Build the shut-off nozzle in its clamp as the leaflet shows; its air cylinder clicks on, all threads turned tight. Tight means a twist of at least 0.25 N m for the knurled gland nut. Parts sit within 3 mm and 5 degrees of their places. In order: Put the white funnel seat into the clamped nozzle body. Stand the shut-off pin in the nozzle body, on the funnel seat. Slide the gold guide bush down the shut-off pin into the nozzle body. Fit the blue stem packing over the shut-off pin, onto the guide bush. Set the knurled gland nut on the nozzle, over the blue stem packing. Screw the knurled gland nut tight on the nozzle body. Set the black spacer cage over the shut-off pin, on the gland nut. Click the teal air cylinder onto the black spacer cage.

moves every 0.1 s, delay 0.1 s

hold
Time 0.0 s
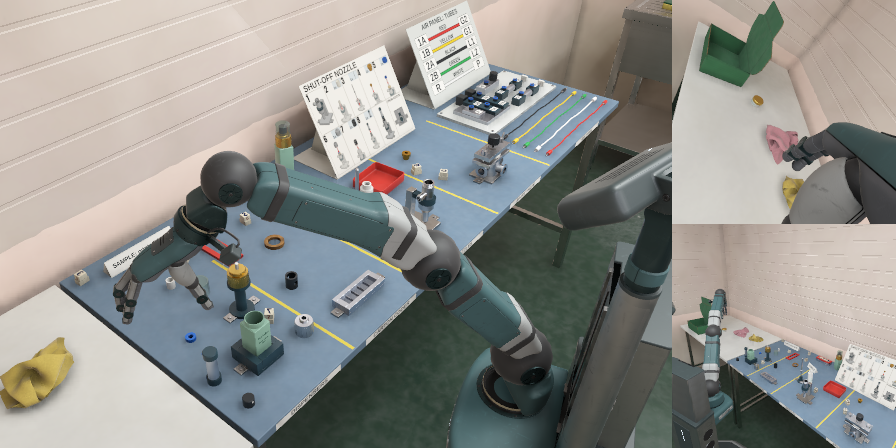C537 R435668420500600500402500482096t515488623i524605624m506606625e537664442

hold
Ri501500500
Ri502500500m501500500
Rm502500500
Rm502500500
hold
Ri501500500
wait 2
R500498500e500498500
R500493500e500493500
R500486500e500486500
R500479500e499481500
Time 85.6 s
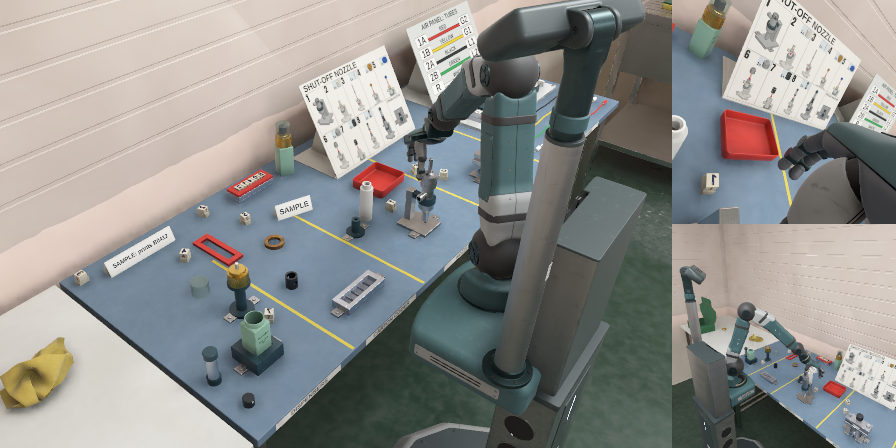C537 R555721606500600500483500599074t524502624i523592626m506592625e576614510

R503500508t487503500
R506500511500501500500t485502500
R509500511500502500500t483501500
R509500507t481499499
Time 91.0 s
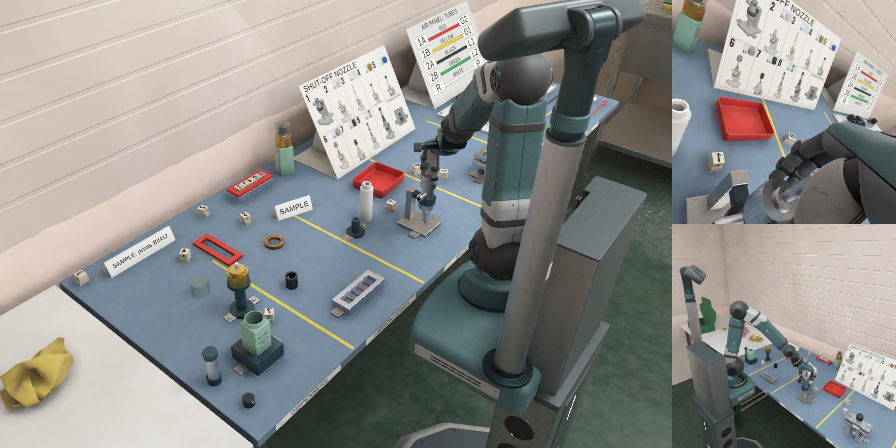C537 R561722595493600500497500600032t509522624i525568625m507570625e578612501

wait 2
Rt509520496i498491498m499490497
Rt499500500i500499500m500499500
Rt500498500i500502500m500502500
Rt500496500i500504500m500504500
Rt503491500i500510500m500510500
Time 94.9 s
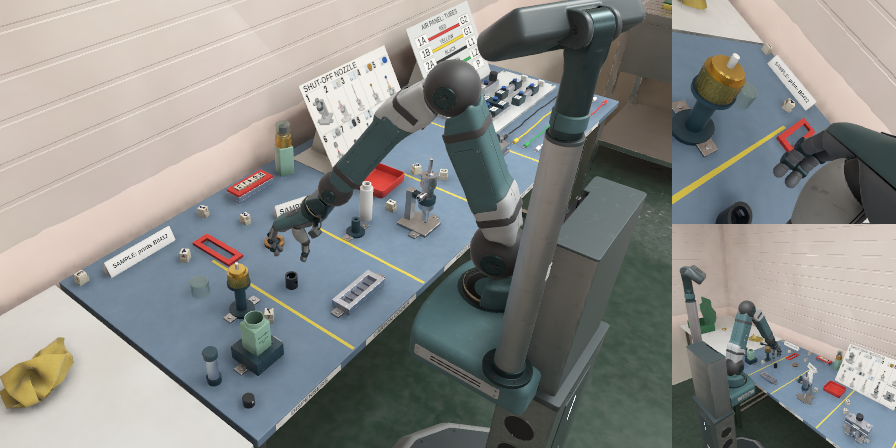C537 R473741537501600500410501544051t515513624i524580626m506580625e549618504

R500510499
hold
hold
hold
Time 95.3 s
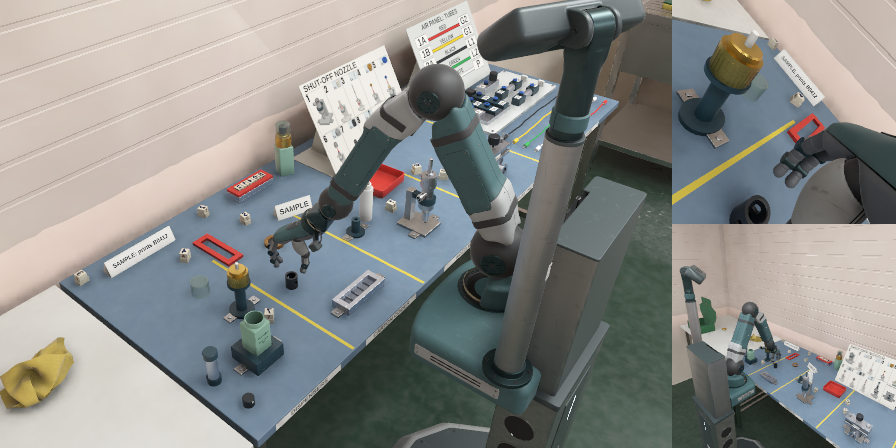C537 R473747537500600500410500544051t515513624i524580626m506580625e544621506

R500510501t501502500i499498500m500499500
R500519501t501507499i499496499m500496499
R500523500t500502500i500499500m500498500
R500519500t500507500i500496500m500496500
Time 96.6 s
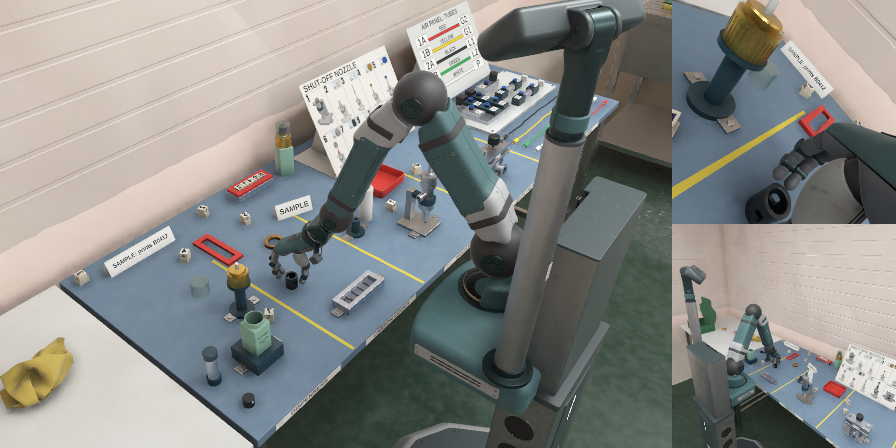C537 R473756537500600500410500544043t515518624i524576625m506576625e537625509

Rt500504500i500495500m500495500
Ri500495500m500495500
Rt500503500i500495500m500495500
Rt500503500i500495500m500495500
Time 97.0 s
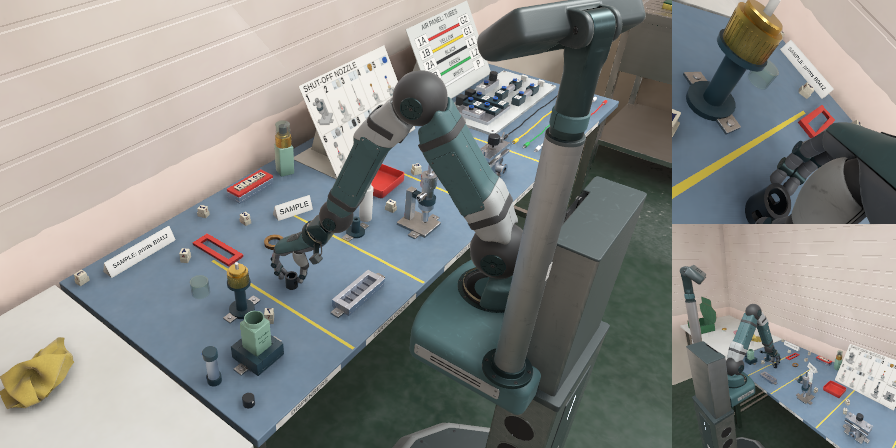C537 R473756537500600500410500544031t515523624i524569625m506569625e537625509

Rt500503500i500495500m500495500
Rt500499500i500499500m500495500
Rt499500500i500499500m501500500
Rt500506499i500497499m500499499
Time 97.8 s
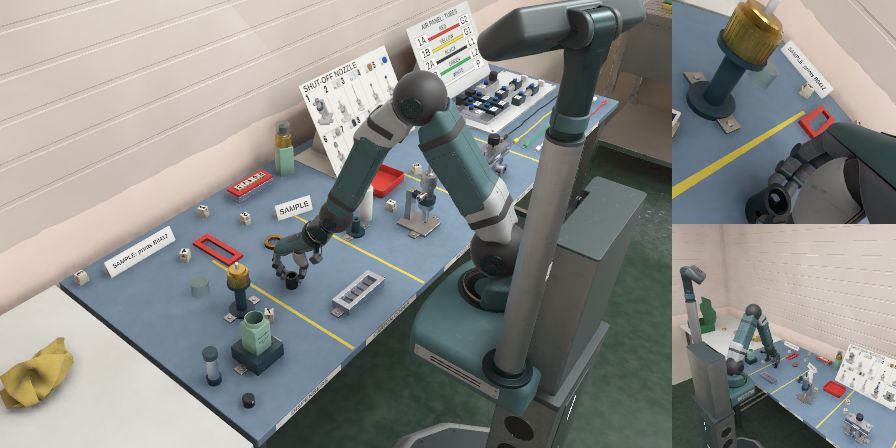C537 R473756537500600500410500544024t515525624i524565626m506564626e537625509

R500485500
R501470501
R503455502500501500500
R508447505500502500500
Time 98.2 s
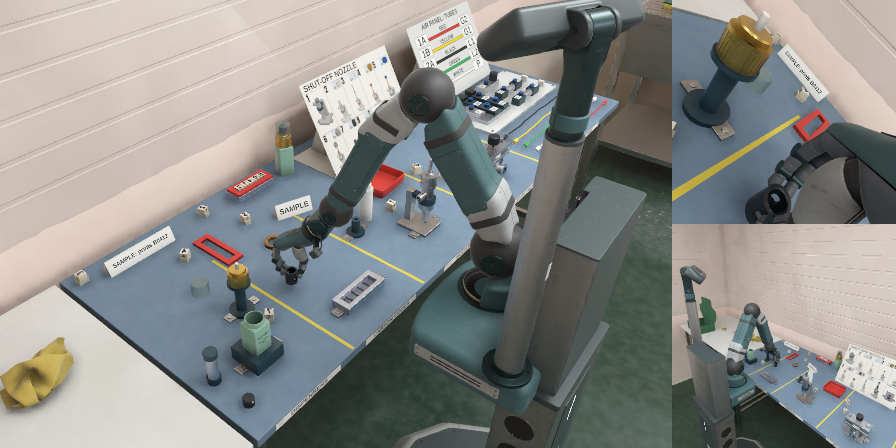C537 R473750537500600500410500544023t515525624i524564625m507564625e542622507

R513445508500503500500t502511498
R518447513500505500500t502512497
R524451517499507499500t502514497i499493499m499495498
R529455520499508499500m499494498
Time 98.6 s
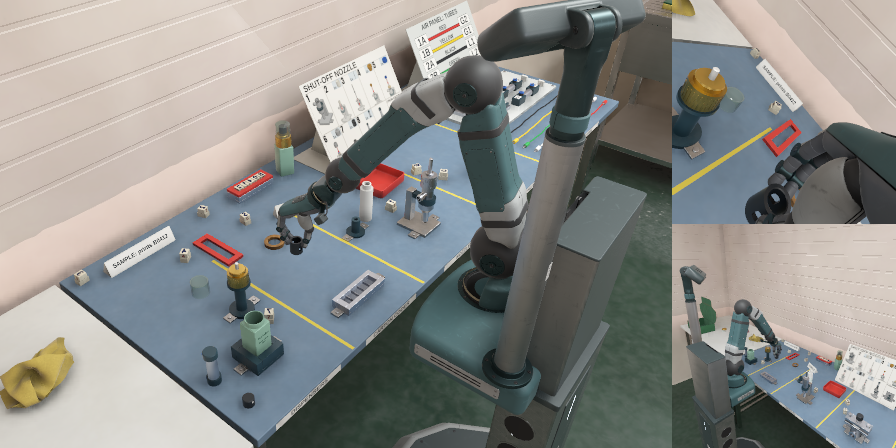C537 R478728540499600501412499548023t515525624i524564625m507564625e561614499

R534459524500509500500i499492498
R538464527500511500500m500494498
R542469530500512499500
R544474532500513499500
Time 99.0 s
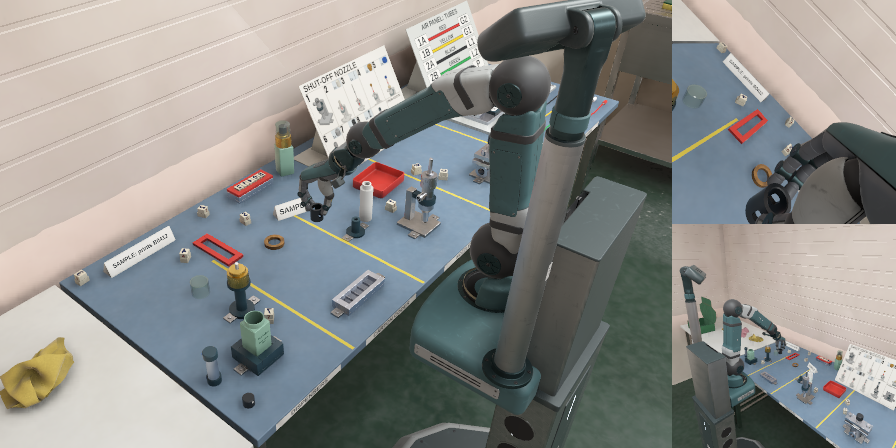C537 R491710549499600500420499559023t515526624i524564626m506563625e577611490

R545478533500514499500
R547481534500515500500
R548484535500516500500
R549488536500516499500
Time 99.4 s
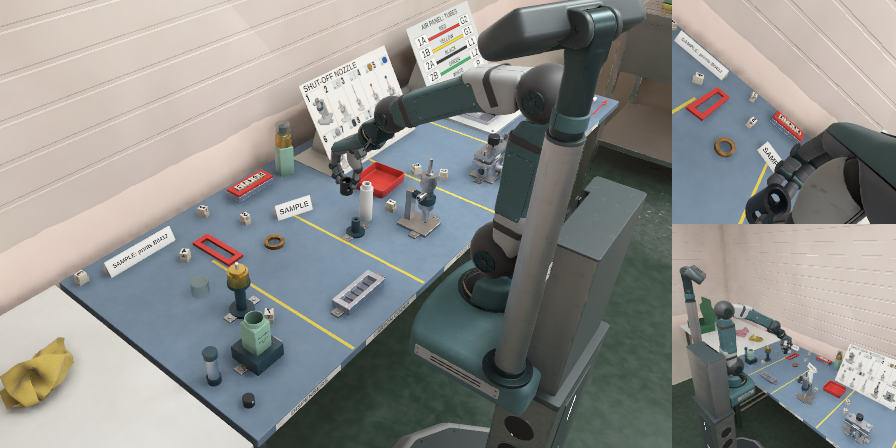C537 R509700560500600500433500574023t515526624i524564626m506563625e585611482

R550490536500516499500
R551492536501517499500
R552494536501517500500
R552495536501517499500
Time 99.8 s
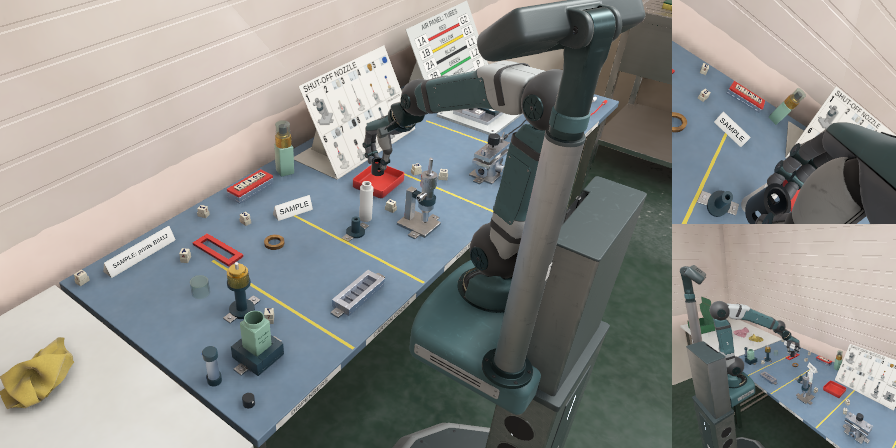C537 R528696573500600500452500588023t515526624i524564626m506563625e586612478

R552497536500516499500
R553499535500516499500
R553501534500515499500
R545506529501512499500
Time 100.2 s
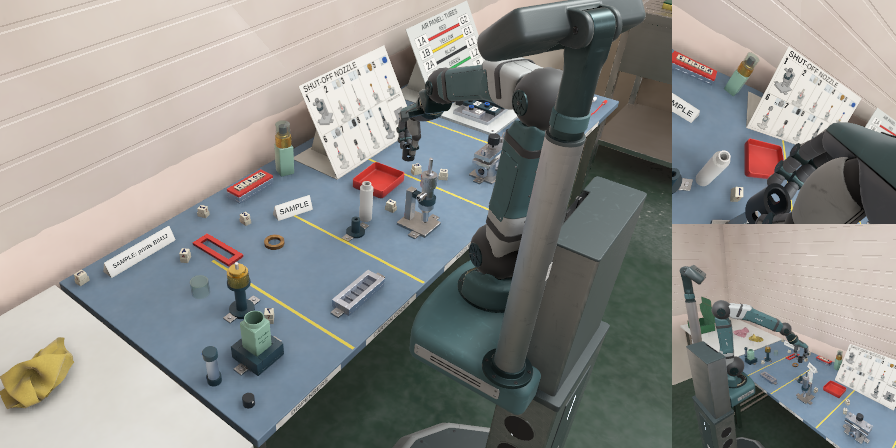C537 R545694585499600499471500596023t515526624i524564626m506563625e582611480

R530513520501508499500
R517514511
R509508505500502500500
hold
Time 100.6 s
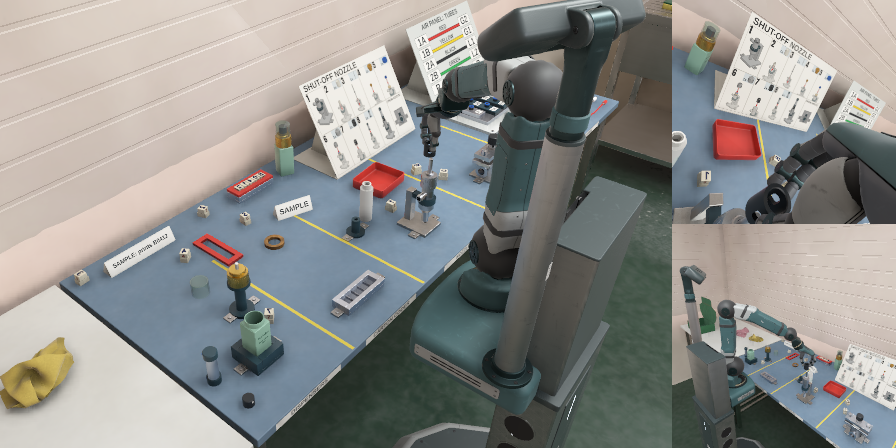C537 R560698595500600500485500599023t515526624i524564626m506563625e580611486

hold
hold
hold
R500505500
R500510501
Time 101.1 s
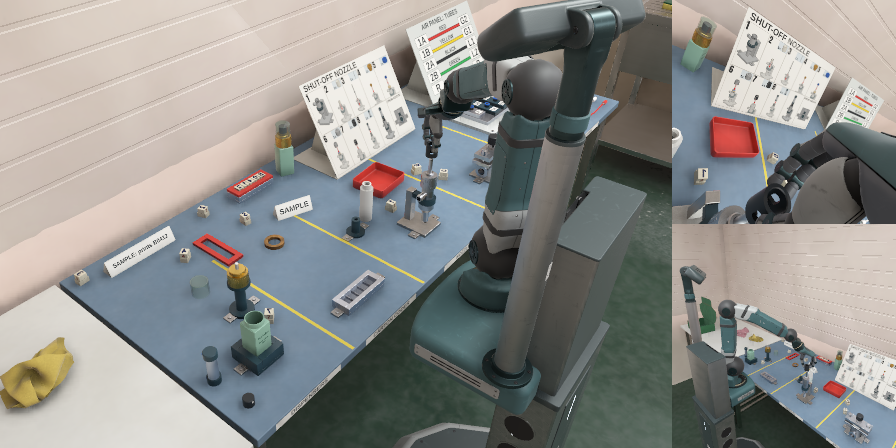C537 R561698595500600500487500599023t515526624i524564626m506563625e580611487

R500516501
R500520501
R500523500
R500522500
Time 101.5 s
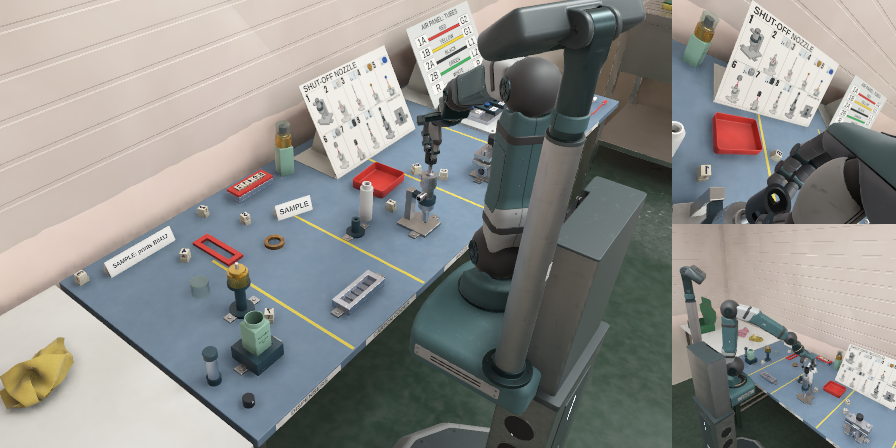C537 R561703596500600500487500599023t515526624i524564626m506563625e580611490

R500518499
R500513500
R500507500
hold
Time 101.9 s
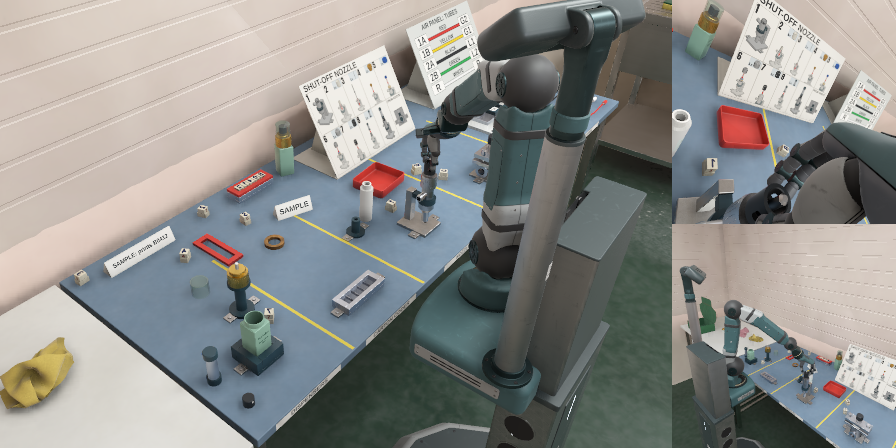C537 R561712596500600500487500599023t515526624i524564626m506563625e579611494

hold
hold
Rt501507498i499496499m500498499
Rt500501500i500499500m500499500
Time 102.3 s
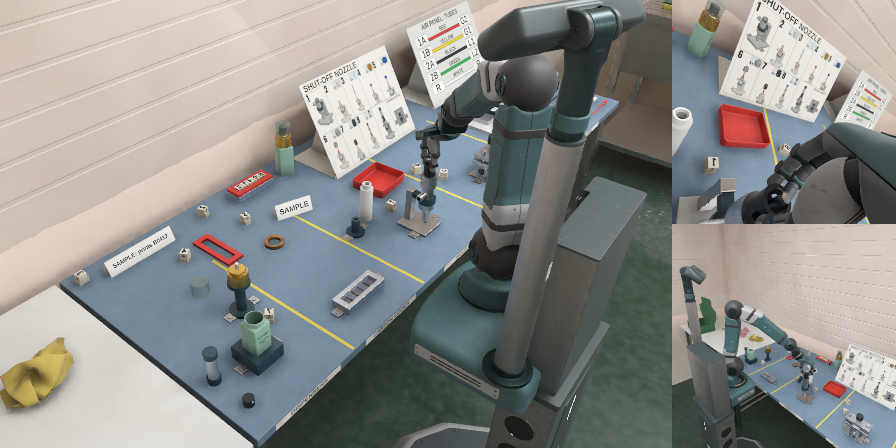C537 R561712596500600500487500599023t515526624i524564626m506563625e579611495

Rt500498500i500502500m500502500
Rt500496500i500504500m500504500
Rt500490500i500513500m500512500
Rm500512500
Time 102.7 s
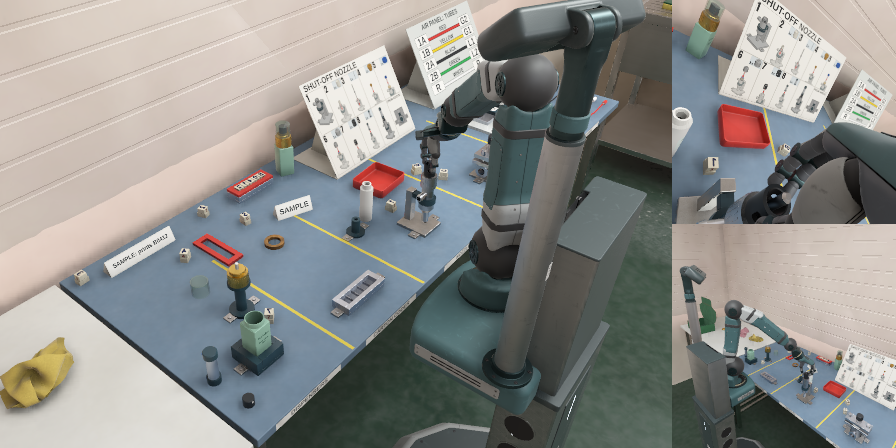C537 R561712596500600500487500599026t515523625i525565626m506565625e579611495

Rt500496500i499508500m500508500
hold
Rt500502500
Ri500499500
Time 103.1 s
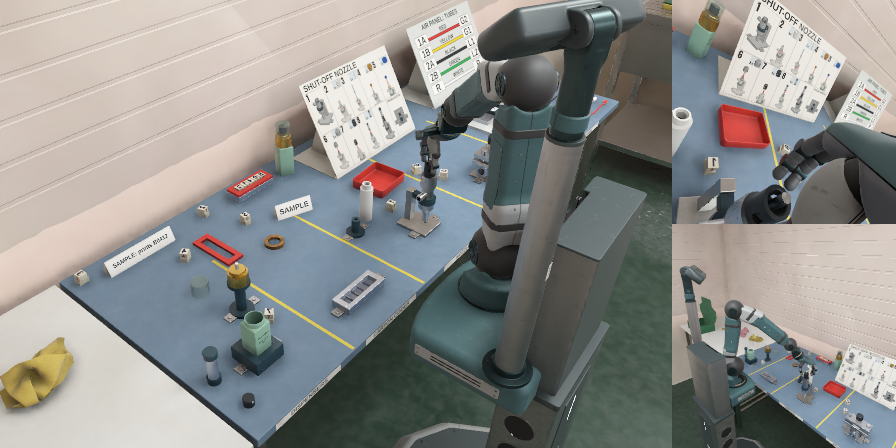C537 R561712596500600500487500599045t515516625i524577626m506576625e579611495

R500494500
R500485500
R496474496500498500500
R487466488500496500500
R475470480500492500500
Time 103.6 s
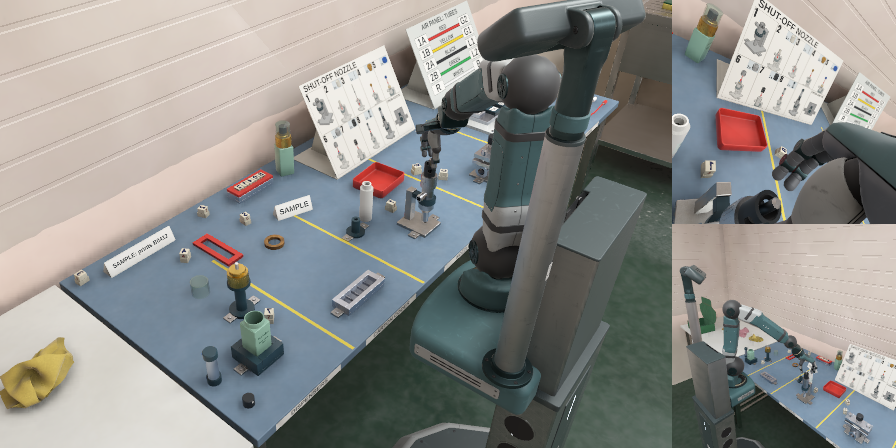C537 R561708595500600500486500599044t515517625i524576626m506576625e580611491

R462484473500488500500
R453496471500486500500
R448500471499484500500
R447500470499484500500
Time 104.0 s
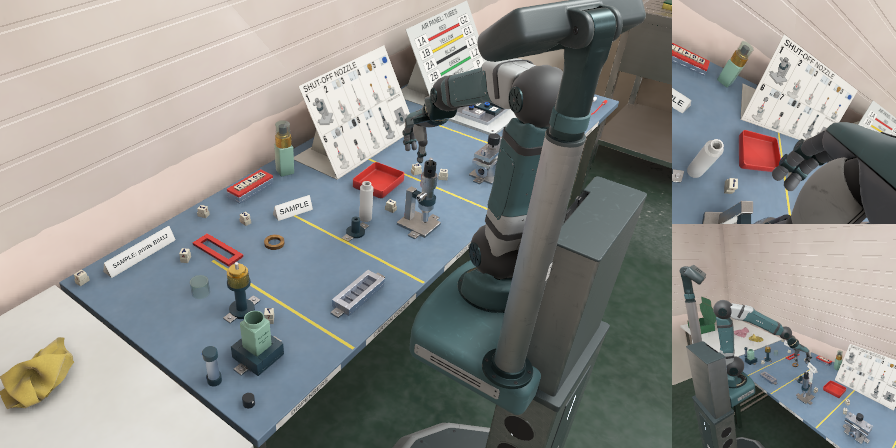C537 R547699586500600501471500596044t515517625i524576626m506576625e582611481

R447501467499484501500
R449501464500484501500
R451500462500483501500
R452500459500483501500
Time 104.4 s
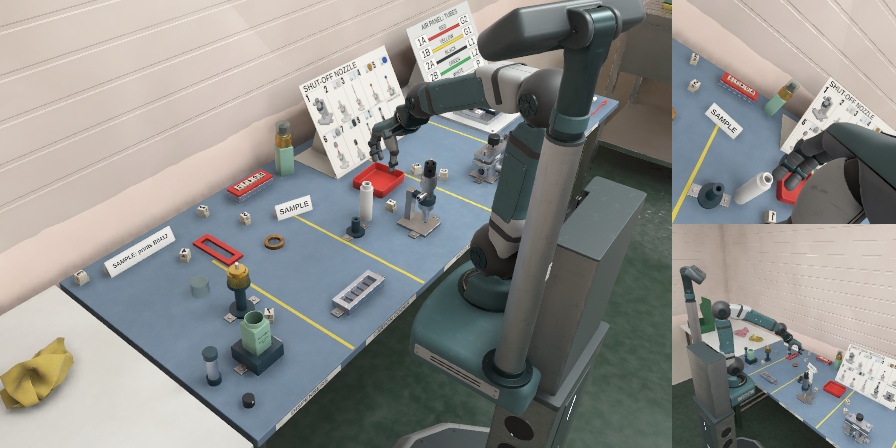C537 R527699573501600500450500586044t515517625i524576626m506576625e585612479

R454501457499483501500
R455501455499483500500
R457501454499483500500
R458501453499483501500
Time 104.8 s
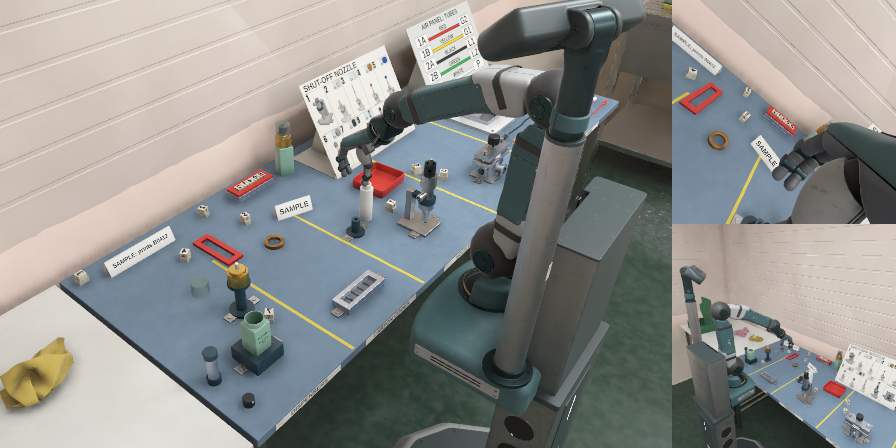C537 R509698557501600501430500572044t515517625i524576626m506576625e588612480

R460501451500483501500
R462500449500483501500
R465500447499483500500
R468501446499483500500
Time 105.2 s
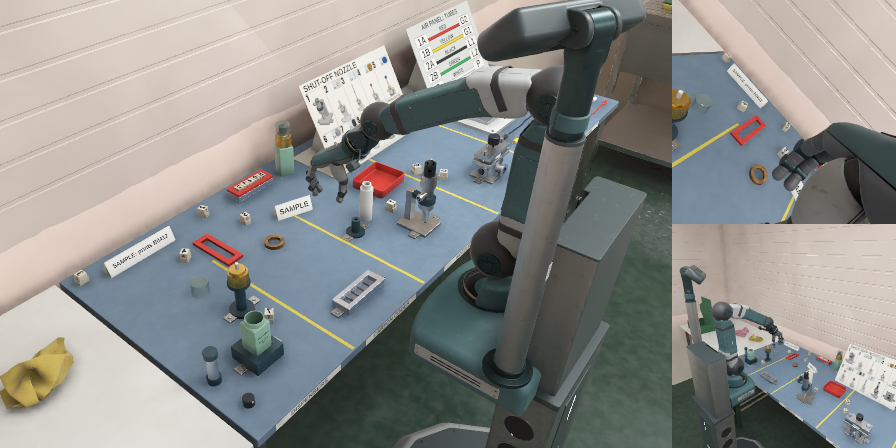C537 R494699539500600501415500553044t515517625i524576626m506576625e589612483

R471501444499484501500
R472501443499484501500
R472500443499484500500
R468501446499485500500
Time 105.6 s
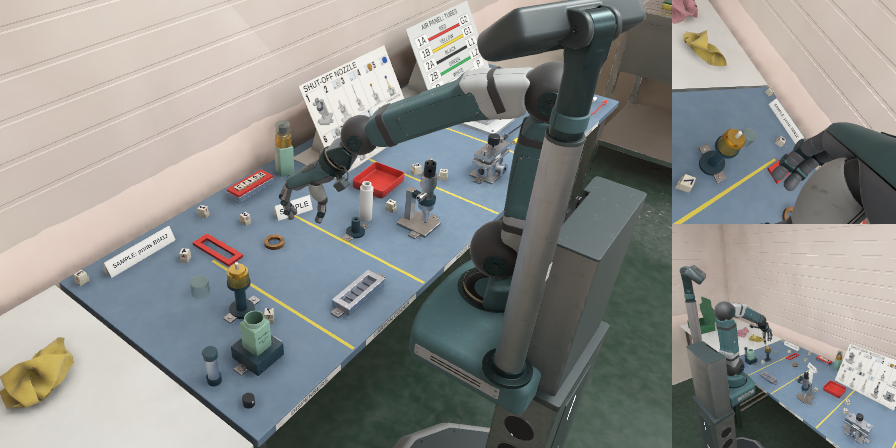C537 R482699518500600501405500532044t515517625i524576626m506576625e587611486

R464502449499486501500
R461504451499487501500
R460506452499488500500
R460508453499489500500
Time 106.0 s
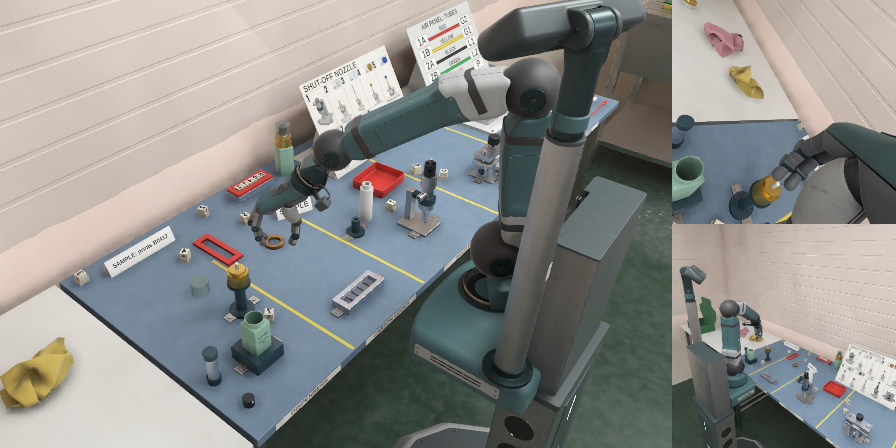C537 R468699499500600501401500512044t515517625i524576626m506576625e577611489

R461511454500490501500
R462516455500491501500
R463520457499491501500
R464527460499493501500
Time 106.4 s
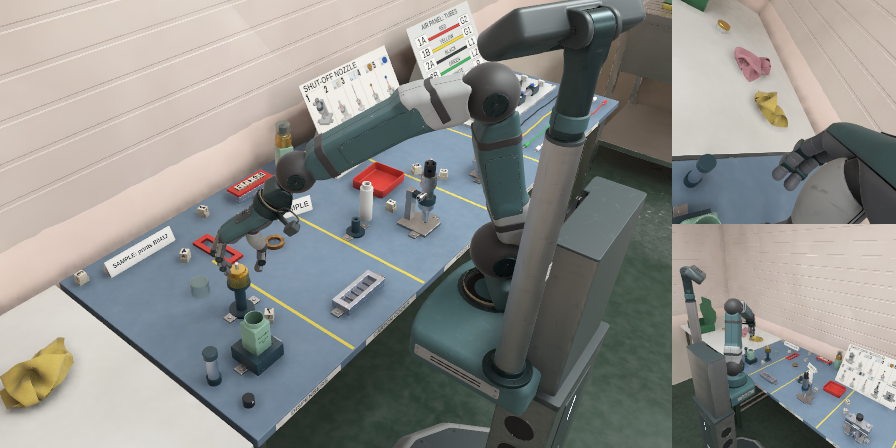C537 R452703482501600501400501497044t515517625i524576626m506576625e560613488

R468535463499494501500
R474543470500495501500
R482549479500496500500
R490547488
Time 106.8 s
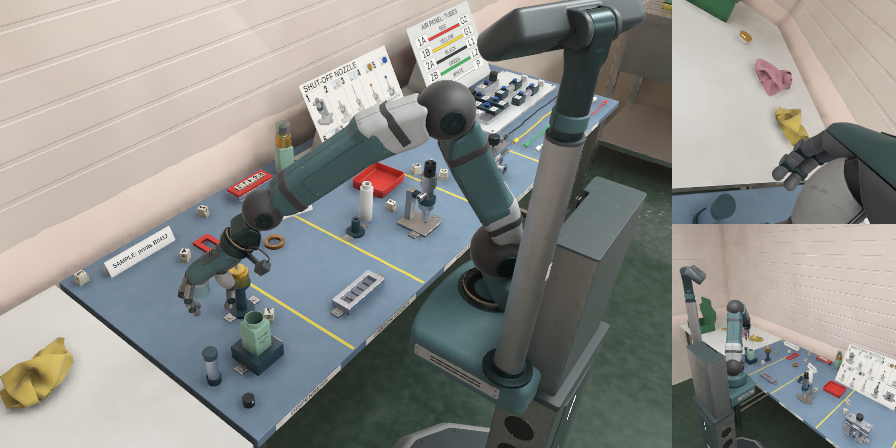C537 R440714469500600500401500488044t515517625i524576626m506576625e543620484

R496538494
R499524498
R500511499500500501500
hold
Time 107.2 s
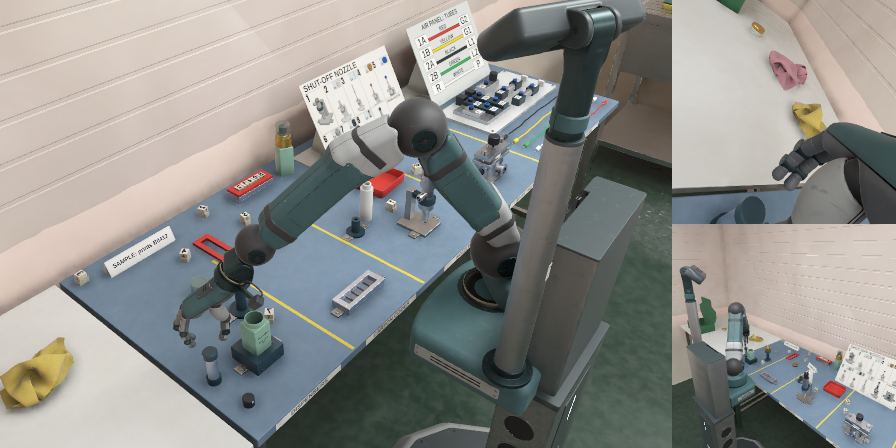C537 R436732464501600500401501486044t515517625i524576626m506576625e533625482

R501500500
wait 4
R501500500
hold
hold
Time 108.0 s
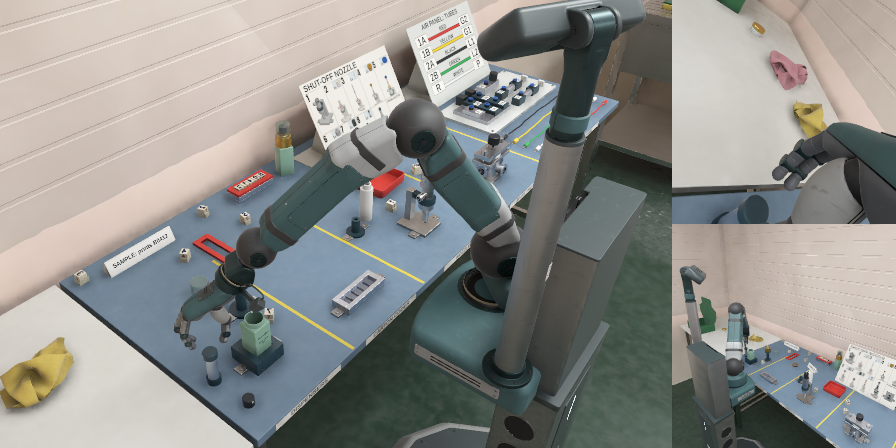C537 R436733464500600500401500486044t515517625i524576626m506576625e533626482

hold
R500510500
R500520500
R500530500
R500534500
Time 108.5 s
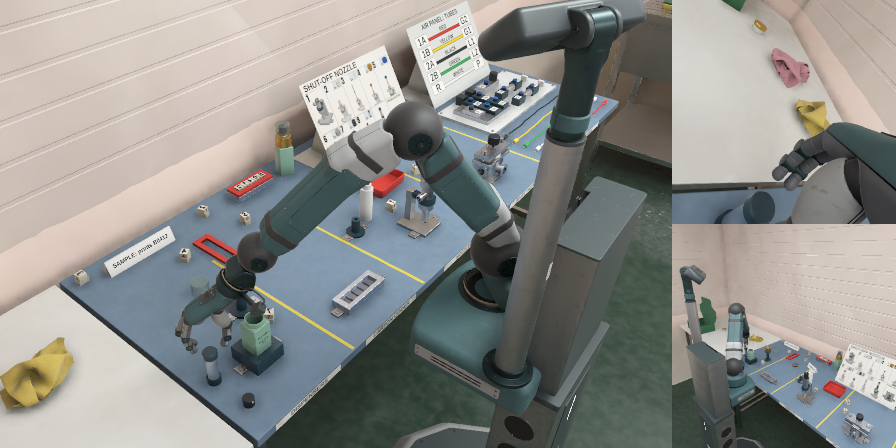C537 R436735464500600500401500486044t515517625i524576626m506576625e531627481

R500536500
R500535500
R500528500
R500520500
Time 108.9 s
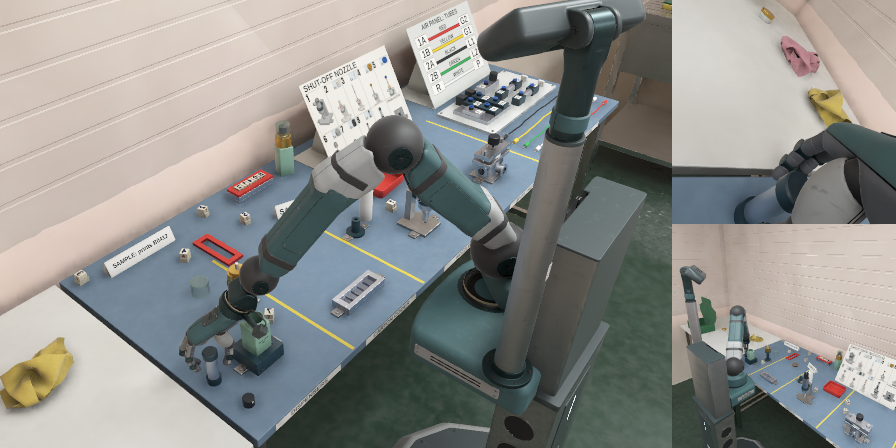C537 R436751464500600500401500486044t515517625i524576626m506576625e523633480

R500510500
hold
hold
hold
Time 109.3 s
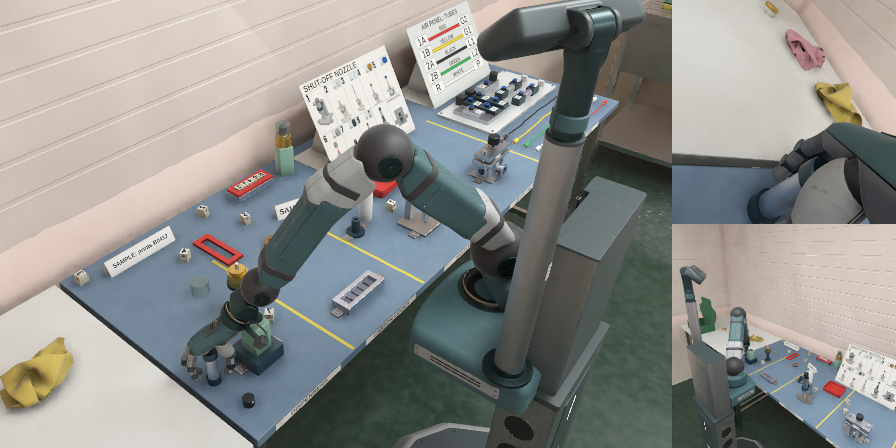C537 R436757464500600500401500486044t515517625i524576626m506576625e520636480

Rt500505500i500494500m500495500
hold
Rt500505500i500493500m500495500
Rt500505500i500493500m500495500
Rt500505500i500493500m500495500
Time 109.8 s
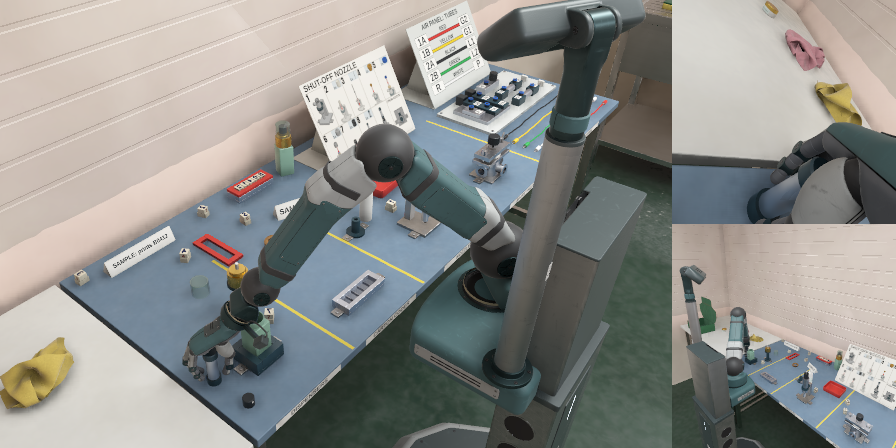C537 R436756464500600500401500486034t515522625i524570626m506572625e520636480

Rt500505500i500493500m500495500
Rt500505500i500493500m500495500
Rt500505500i500493500m500495500
Rt500505500m500495500
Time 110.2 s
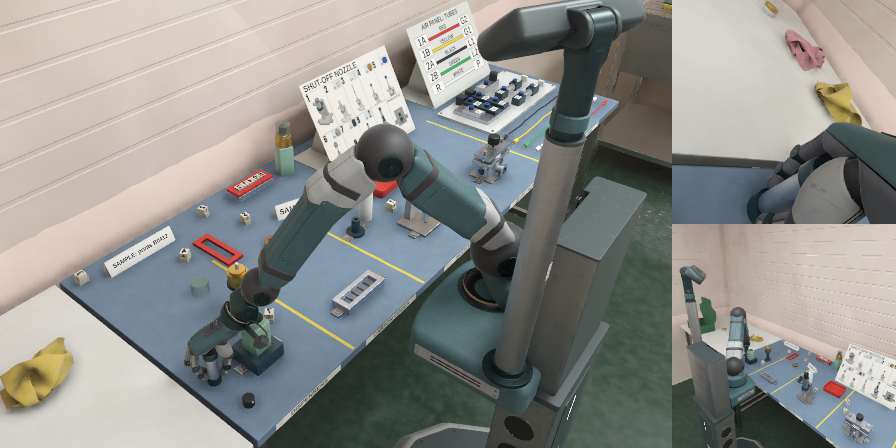C537 R436756464500600500401500486022t515527625i524562626m506566625e520636480

Rt500500499i500498499m500495500
Rt500500499m500495500
Rm500495500
Rt501507499i499495499m500499499
